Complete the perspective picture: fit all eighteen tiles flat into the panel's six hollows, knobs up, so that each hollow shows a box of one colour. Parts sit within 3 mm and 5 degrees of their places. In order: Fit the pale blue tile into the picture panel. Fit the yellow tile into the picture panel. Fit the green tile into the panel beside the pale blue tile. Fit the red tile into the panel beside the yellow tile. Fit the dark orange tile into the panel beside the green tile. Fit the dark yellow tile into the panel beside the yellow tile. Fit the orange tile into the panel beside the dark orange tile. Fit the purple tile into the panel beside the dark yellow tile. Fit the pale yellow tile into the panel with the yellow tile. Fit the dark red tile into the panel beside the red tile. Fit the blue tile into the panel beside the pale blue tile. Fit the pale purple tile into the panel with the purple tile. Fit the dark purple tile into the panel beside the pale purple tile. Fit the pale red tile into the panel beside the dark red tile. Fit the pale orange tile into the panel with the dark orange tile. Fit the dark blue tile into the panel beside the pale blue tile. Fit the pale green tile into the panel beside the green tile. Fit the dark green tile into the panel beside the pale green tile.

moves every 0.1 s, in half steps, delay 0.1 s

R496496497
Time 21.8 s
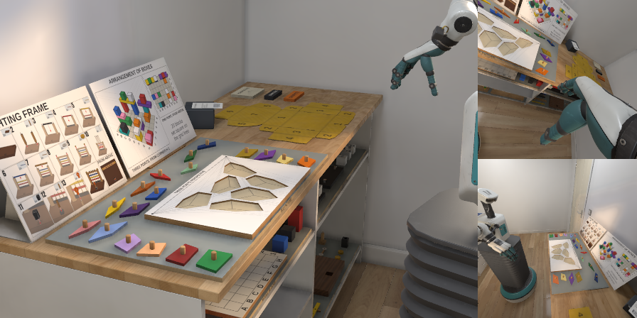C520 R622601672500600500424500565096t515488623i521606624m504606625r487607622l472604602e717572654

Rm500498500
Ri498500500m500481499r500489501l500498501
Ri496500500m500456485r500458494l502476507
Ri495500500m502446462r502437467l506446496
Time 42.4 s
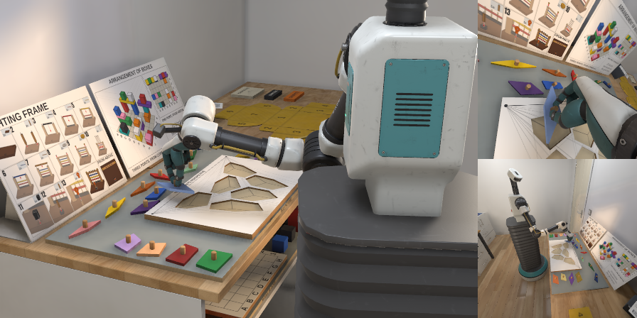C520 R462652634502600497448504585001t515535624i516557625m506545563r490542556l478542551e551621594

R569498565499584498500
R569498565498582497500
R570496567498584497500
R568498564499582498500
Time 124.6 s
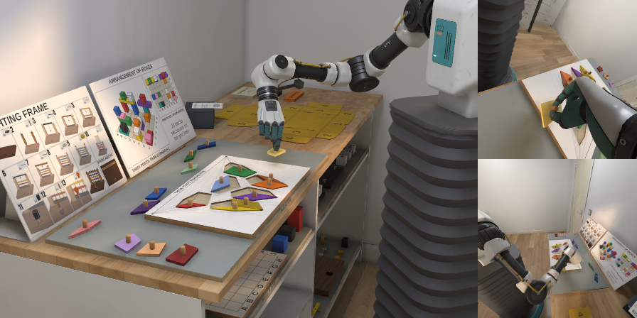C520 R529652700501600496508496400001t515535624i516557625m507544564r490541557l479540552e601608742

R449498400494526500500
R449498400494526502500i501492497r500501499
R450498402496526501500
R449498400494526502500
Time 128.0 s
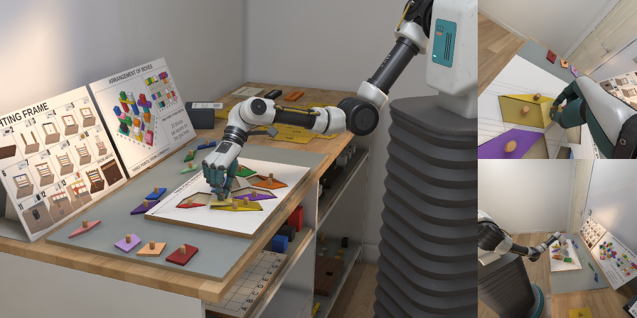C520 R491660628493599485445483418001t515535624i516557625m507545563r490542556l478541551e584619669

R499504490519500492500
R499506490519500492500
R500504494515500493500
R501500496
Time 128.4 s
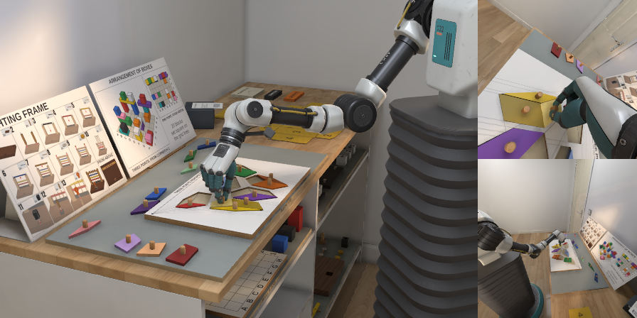C520 R491662627499600497445497417001t515535624i516557625m507545563r490542556l478541551e581615665

R502498499504500499500
hold
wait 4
R503498497t502508497i501493498
hold
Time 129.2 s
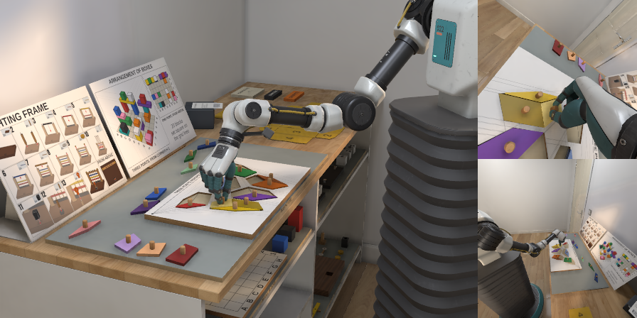C520 R491662627500600499445499417001t515535624i516557625m507545563r490542556l478541551e580614663

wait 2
Rt501504499i501496499
R501496498t500500501i500501500
Rt500498500i500502500
R502494499t500496500i499504500
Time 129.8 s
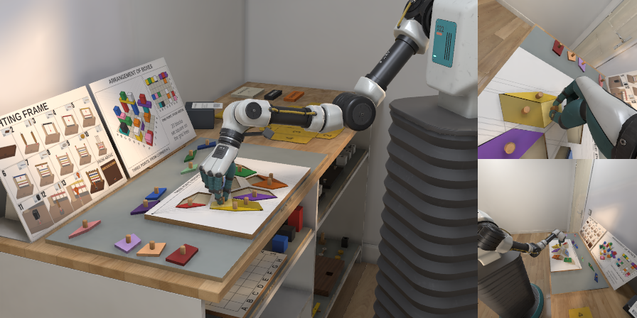C520 R491662627500600499445499417002t516534624i516558625m507545563r490542556l478541551e580614663

R502482499t500490500i499511500m500500502r500499502l500499502
R502468501t500492500m500499505r500497503l500499504
R506462507m500499504r500499506l500499503
R510464514i500502500m499499506r500499504l501498503
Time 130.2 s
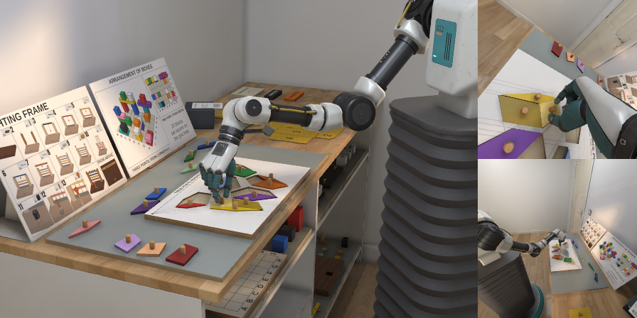C520 R491659627500600499445499417015t515526624i515567625m507544565r490541558l478541553e580614663

R513474523m499500505l501498503
R515486529m500500505r500500502l501499503
R513494521502500499500m500500502r500500502
Rm500500502r500500502l500500502
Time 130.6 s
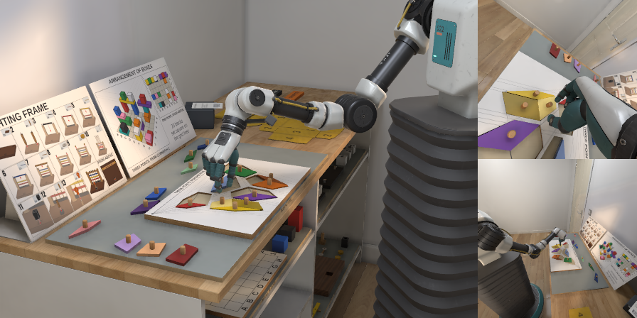C520 R493654632500600499445499417017t515525624i515570626m506543572r490540563l479538557e581616666

Rr500500502
R501496498r500500502
hold
hold
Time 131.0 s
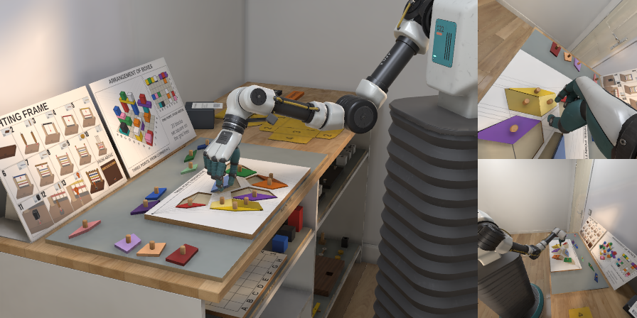C520 R493654633500600500445500417017t515525624i515570626m506543573r490540565l478538559e582617666

B502502501
B507506503
B516512507
B525519510
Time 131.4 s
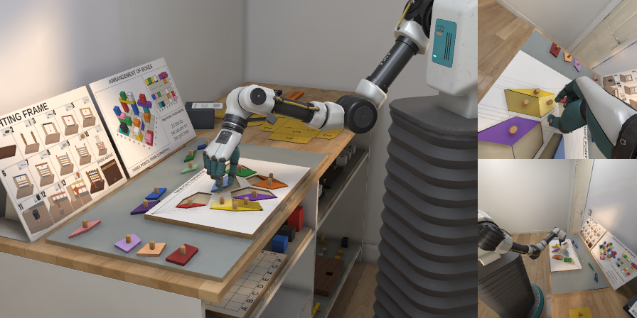C520 R493654632500600500445500417017t515525624i515570626m506543574r490540566l478538559e581617665

B532526514
B537530516
B542534518
B544535519
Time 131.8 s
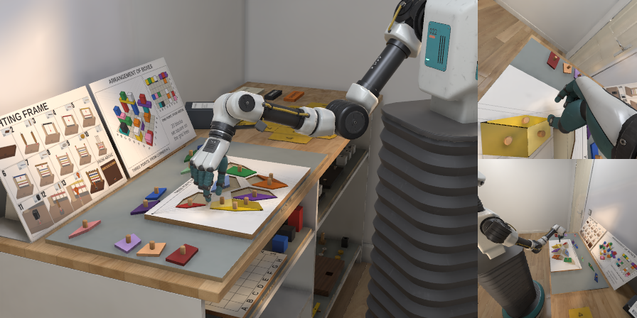C520 R484654612500600500448500415017t515525624i515570626m506543574r490540566l478538559e571616649

B545536519
B543535519
B540533517
B535529516
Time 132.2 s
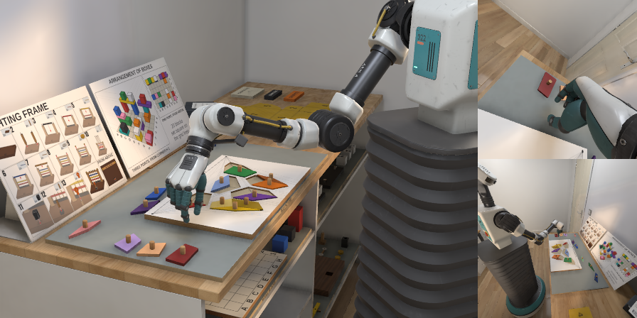C520 R472654584500600500453500412017t515525624i515570626m506543574r490540566l478538559e558616625

B530523513
B523518510
B515511506
hold
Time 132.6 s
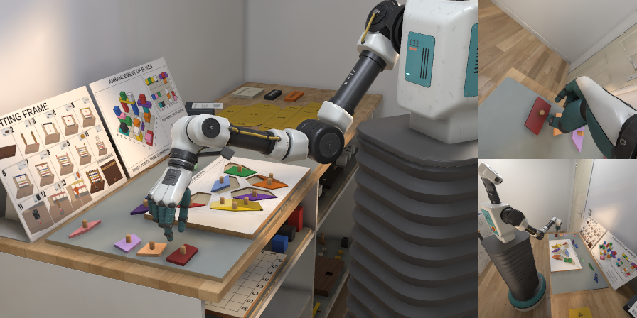C520 R465654563500600500456500410017t515525624i515570626m506543574r490540566l478538559e549617609

hold
hold
hold
hold
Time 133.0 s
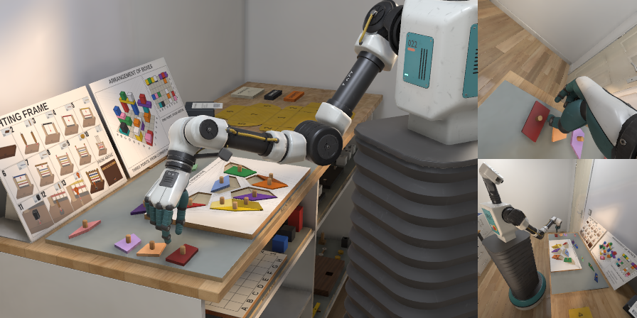C520 R465654562500600500457500410017t515525624i515570626m506543574r490540566l478538559e548617607

hold
hold
hold
hold
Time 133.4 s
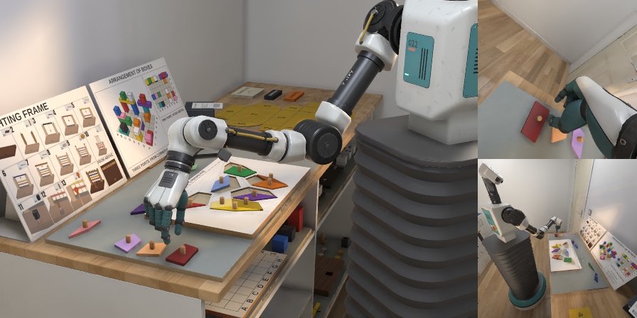C520 R465654561500600500457500410017t515525624i515570626m506543574r490540566l478538559e548616607

hold
hold
R513504506500496500500
R523510515500494500500
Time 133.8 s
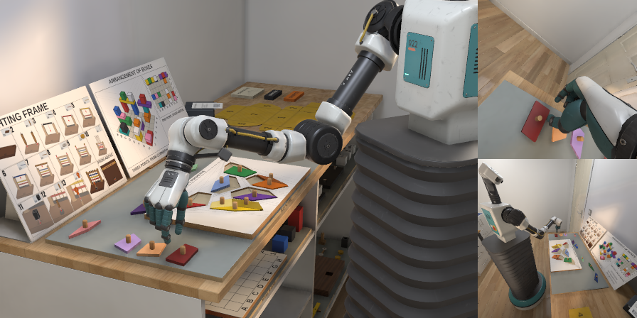C520 R465654562500600500457500410017t515525624i515570626m506543574r490540566l478538559e548617607

R527514520500492500500
R525510518500492500500
R518506511
hold
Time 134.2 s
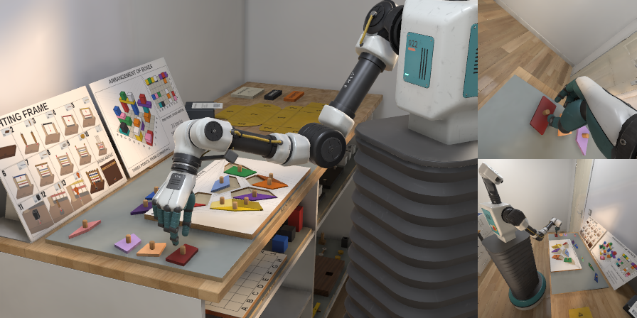C520 R469657565500600500461500408017t515525624i515570626m506543574r490540566l478538559e551620610

hold
hold
hold
R502516498t500504500i500495500
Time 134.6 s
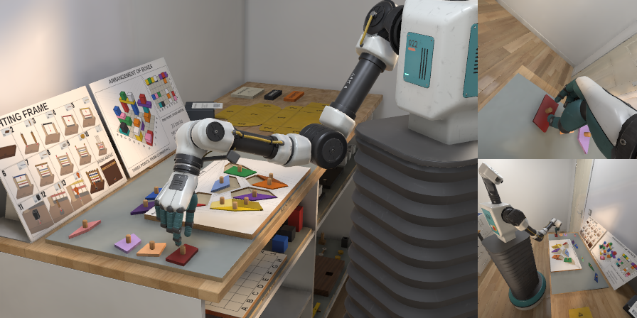C520 R470658566500600500462500408017t515525624i515570626m506543574r490540566l478538559e552620610

R500534498t500510500
R502536498t500504500i500494500
R502520498500500502500t500504500i500494500
R502508498t500501500i500496500m500500501
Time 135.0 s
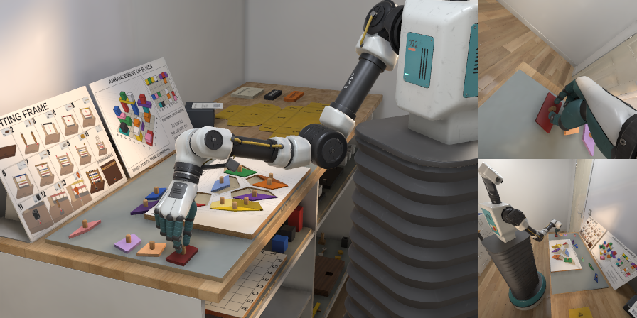C520 R470663565500600500462500408008t515531624i515565626m506543574r490540566l478538559e552621611

Rt500504499i500495498m500501500r500500499l501501500
Rt499502500i500498500r500500501
Rt500502499i501496499r500501500
Rt500505498i501493498m500500497r500500498l500500498
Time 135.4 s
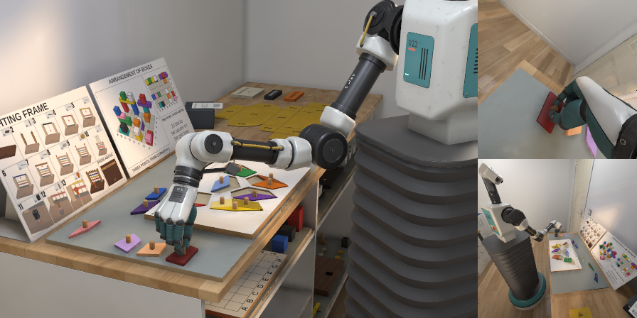C520 R469665565500600500462500408003t515533624i516559625m506544574r490540566l479539559e552621611

R504494499t500507498i501492497r500500497
R504480499i501494498m500500497r500500497l501500497
R504462499t501506499m500500497r500500497
R503450506m500500497r500500497l501501498
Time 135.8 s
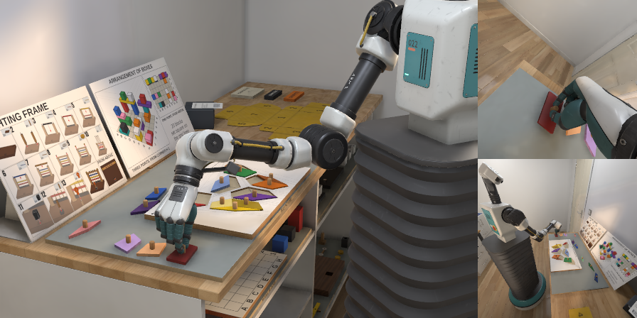C520 R470664565500600500462500408001t515534623i516557624m506544571r490540563l479539557e552621611

R505450517500498500500m500500497r500500497l500500498
R507456543502496502500t501506498m500500497r500500497l500500498
R508464566502494502500
R511478585505492503500m500500497r500501497l500501498
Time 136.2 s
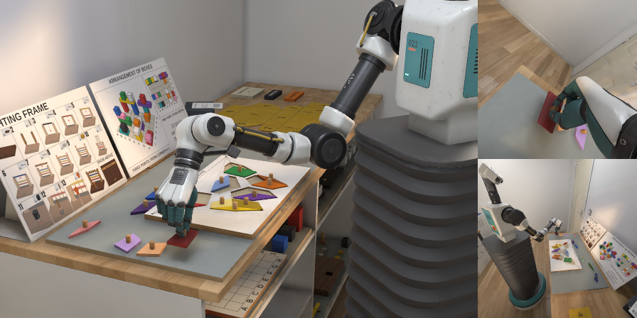C520 R470654569499600500463500407001t515534624i516557624m506544567r490540560l479540554e552621613

R513490595505490503500
R516498601505490503500m500500497l500501498
R514498603503490504500
R513498599503490504500m500501499r499501499l500501499
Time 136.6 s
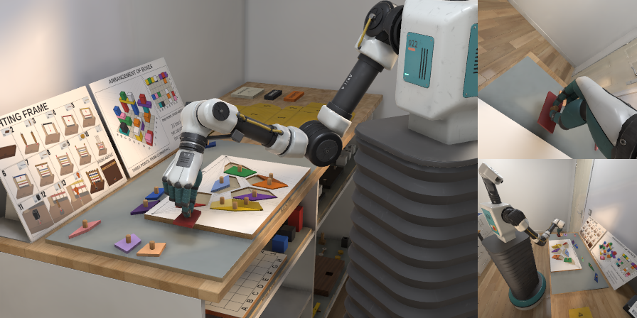C520 R472652589496600503469502405001t515535623i516557624m507544564r491541557l479541552e552625630

R513496599505490503500
R515496599505490503500
R514496601503490504500r500502499
R513498599503490504500
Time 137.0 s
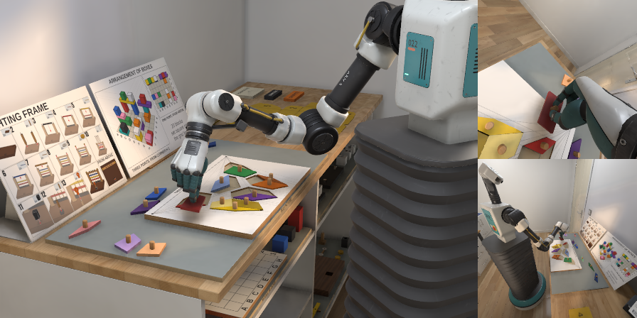C520 R474652610493600505476504403002t515535623i516557624m507545563r490542556l478542551e554624653

R513496597503490504500
R512496587503492504500
R509498569502494502500
R507504545502496502500
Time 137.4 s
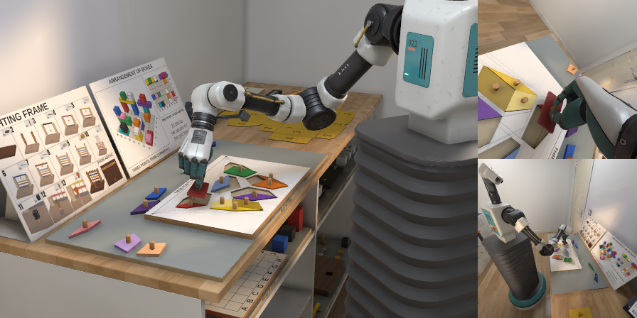C520 R477652630490599507482505402002t515535623i516557624m507545563r490543556l478542551e557614677

R504508526
R504506510500498500500
hold
hold
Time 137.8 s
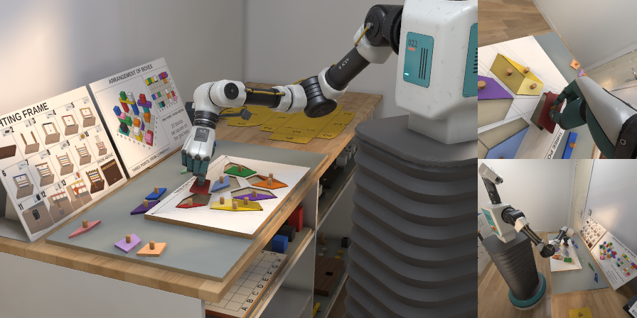C520 R477653637489599507485505401002t515535623i516557624m507545563r490543556l478542551e558609684

hold
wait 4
R499500496502506502500
R499504496504512501500
R501516496504510501500t502506499
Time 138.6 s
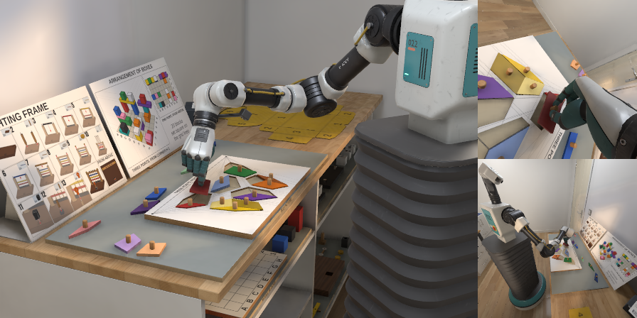C520 R477654637489599507483506402002t515535623i516557624m507545563r490543556l478542551e558609684

R502526498
R502528498
R502522498
R503512495
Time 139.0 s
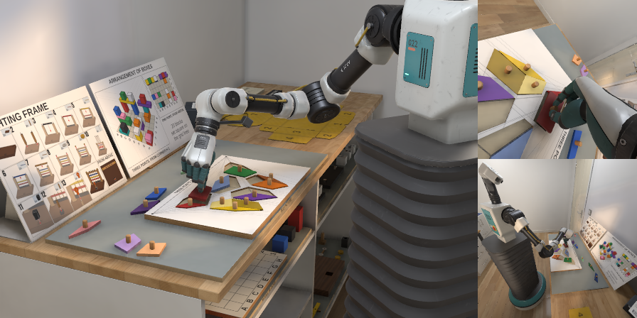C520 R477658637489599510479507402002t516535624i516557624m507545563r490543556l478542551e560613681

R505502493500500500500
R501500494495500495500
R500502498490500489500
R496502503488500488500
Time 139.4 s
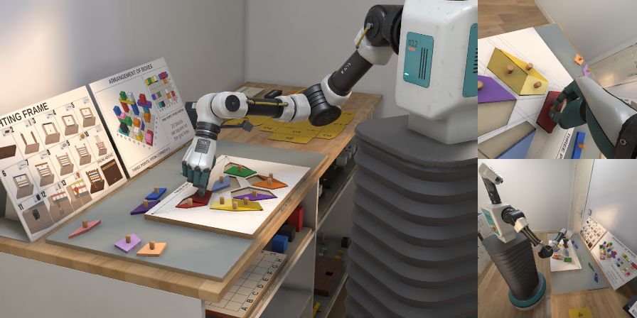C520 R478661636490599509479506402002t516535624i516557624m507545563r490543556l478542551e560614680

R496502503488500488500
R498502502490500489500
R500502502
hold
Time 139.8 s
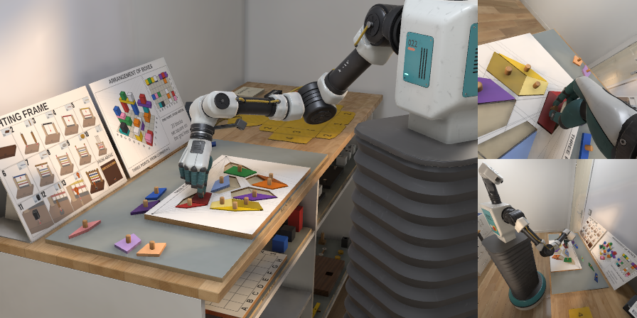C520 R477662636499600500479500402002t516535624i516557625m507545563r490543556l478542551e557612680

hold
Ri500496499
R502496500t500502500i500498500
Rt500499500i500501500
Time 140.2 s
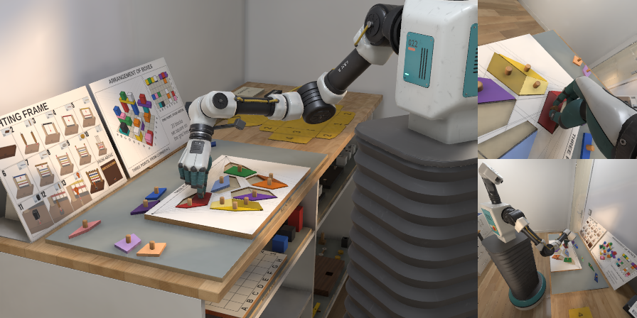C520 R477662637499600500479500402002t516535624i516558625m507545563r490543556l478542551e557612679

R502494498t500496500i500503500
R502478498t500495500i500505500
R500462498500502500500t500491500i499509500m500498503r500498504l500498504
R494458501500512500500m500499504l500499503
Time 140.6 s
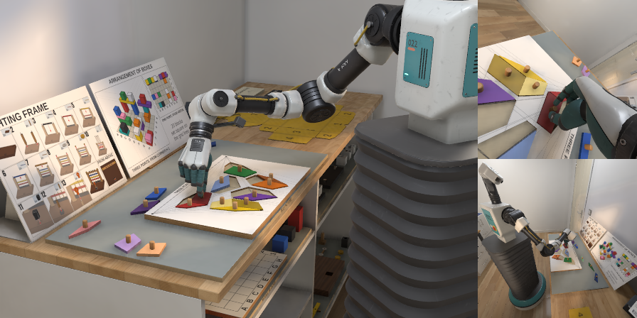C520 R477659637499600500479500402008t516530624i516562625m507545563r490543556l478542551e557612680

R485466506500526500500m500500505r500498507l501498506
R474478512500546500500i500502500m500500504r500500504
R464490516500560500500m500498505r500500504l500500503
R458498519500572500500m500498504l500500502
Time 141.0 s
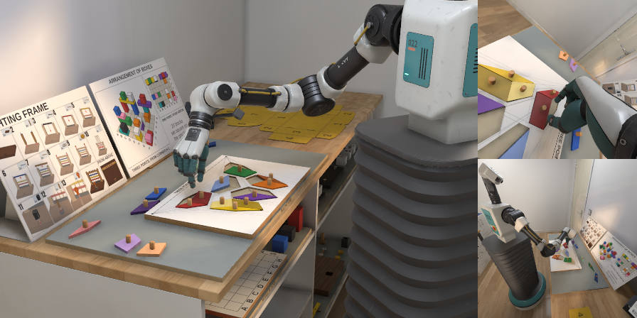C520 R473654639500600500457500410017t516524624i515569625m507544569r490541563l479539557e557608684

R452498520500576500500m500499503r500500502l500500502
R450496520500578500500m500500502
R450496520500580502500m500501502r500499501
R453498521502580502500r500499501
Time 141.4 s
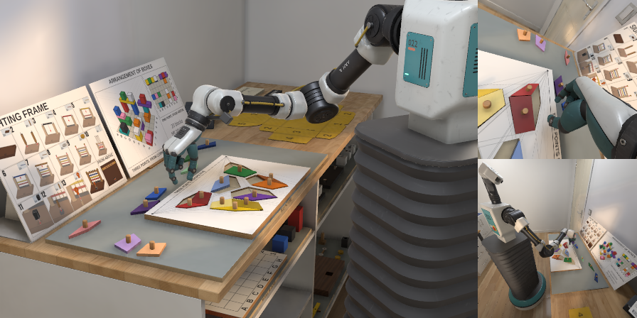C520 R463654643500600499417500445016t515524624i515569625m507542573r490541565l478539559e559612681

R453498521502580500500
R451498522502580500500
R452498520502578500500
R458502517502572500500
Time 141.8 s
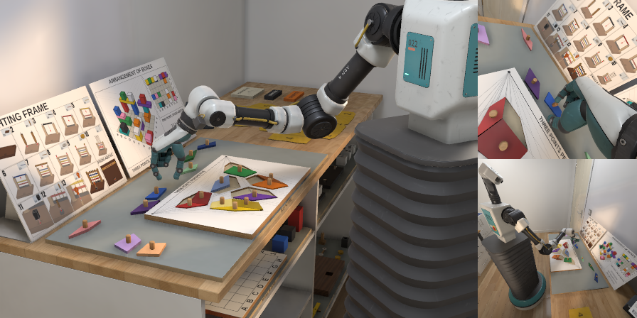C520 R453654648500600499400500498017t515524624i515569625m507543574r490540566l478539560e556619668

R466508515502560500500
R478514512502542500500
R487516506502526500500
hold
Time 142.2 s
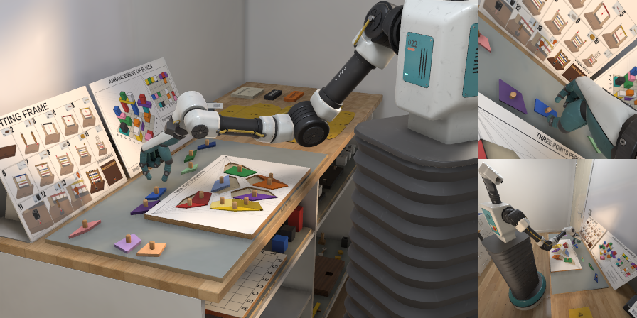C520 R446657651501600499406501535017t515524624i515569625m507543574r490540566l478539560e549620654

hold
R502496500
hold
hold
R504518497500502502500t500504500i500497500
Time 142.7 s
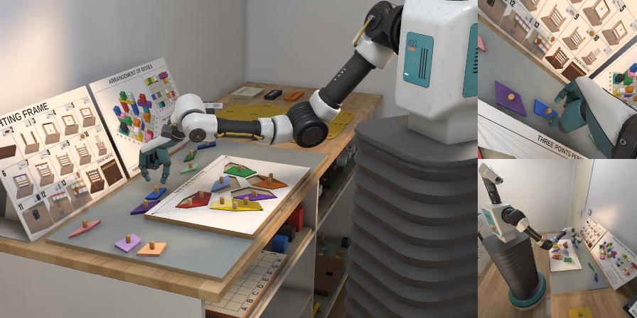C520 R445658651501600500407501538017t515524624i515569625m507543574r490540566l478539560e548620652

R504536499t499510500i500491500
R504538499t500502500i500498500
R500518500t500506499i500495499m500500498r500500498l501500498
R502506498t500503500i500496500m499500500r500500501l501500500
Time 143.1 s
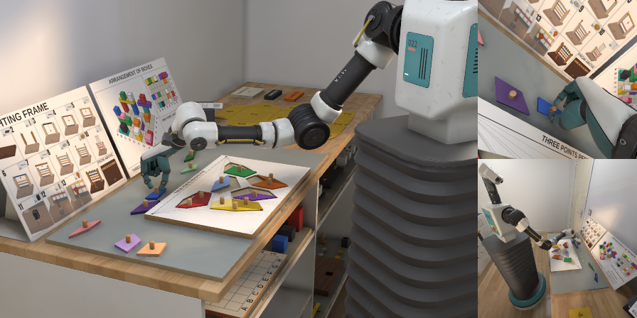C520 R445663652500600500408500539008t515530624i516564625m507543574r490540566l478539560e549621651

Ri500497501r500500501
Rt500502501i500498501l500500501
Rt500499500
Rt500505498i501494498r500500499l500500499
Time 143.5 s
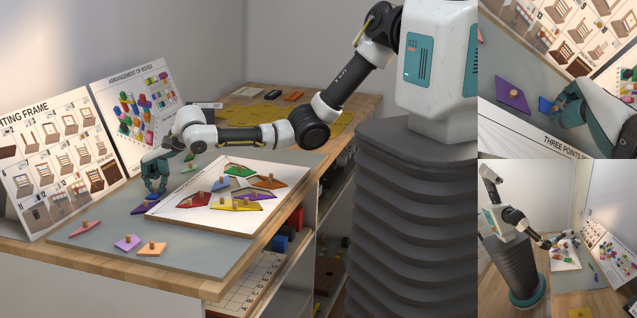C520 R445665651500600500408500539004t515533624i516561626m506543574r490540566l479539559e549621651

Rt500501500i500498500r499500500l500499500
Rt500504499i500495499r500500499l500500499
Rt501508498i501492497m501500497r500500497l500500498
Rl501500497
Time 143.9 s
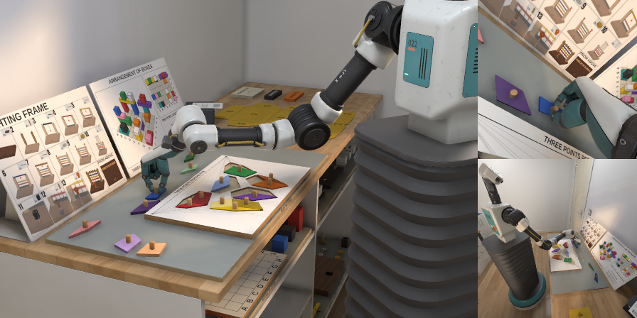C520 R445665651500600500408500539002t515534624i516558626m506543574r490540566l479539559e549621651

R502494500t500509498m500500497r500500497l501501497
R502480500t501509498i501493498m500500497r500500497
R502462500500498500500t501508498m500500497r500500497l500500498
R506452499500492500500m500500497r500500497l500500498
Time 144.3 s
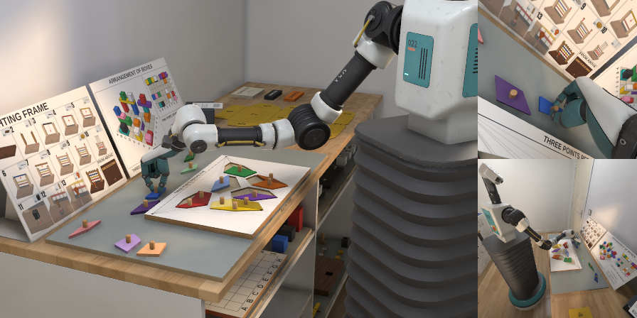C520 R445664651500600500408500539000t515535624i516558625m506543570r490540562l479540556e549621651

R512448498500484500500
R526454500502466498500m500500497r500501497l500501498
R536464500501448496500
R547478501501432496500
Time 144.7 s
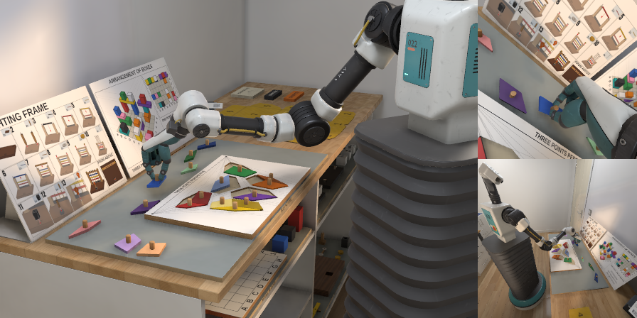C520 R447655651500600500404500527000t515536624i516558625m506544567r490540559l479540553e550620657

R553488500501422496500m500501498r500501499l500501498
R557496499501416496500
R556496497502416498500
R556496497504416497500m500501498r499501499
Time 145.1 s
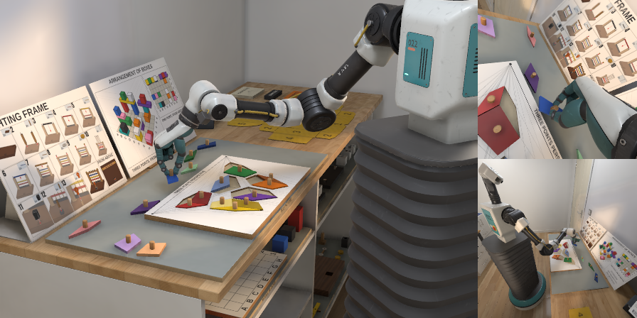C520 R458652652502600503403503475001t515536624i516558625m507544564r490541557l478541551e557615676

R556496497504416497500
R556498497504416497500
R557498499504418497500
R555498500504418499500
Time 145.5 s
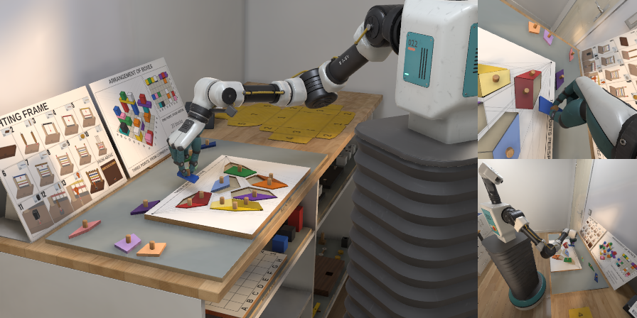C520 R469652652501600508434506426001t515536624i516558625m507545562r490542556l478541551e559603691

R555496500504416499500
R557496499504416499500
R555496500502418502500
R557498499502416502500
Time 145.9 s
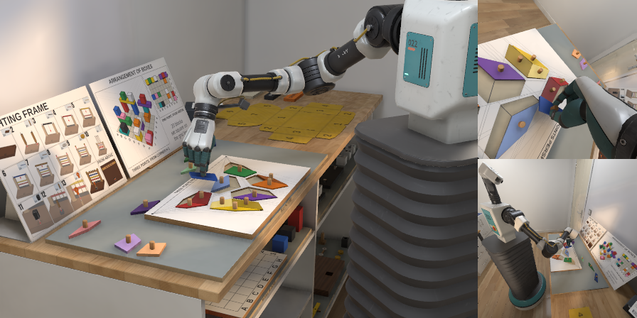C520 R480652652495599510486509401001t515536624i516558625m507545562r490542556l478542551e558596696

R555498502504418501500
R547498501502430502500
R538498500502442502500
R528504500502458500500
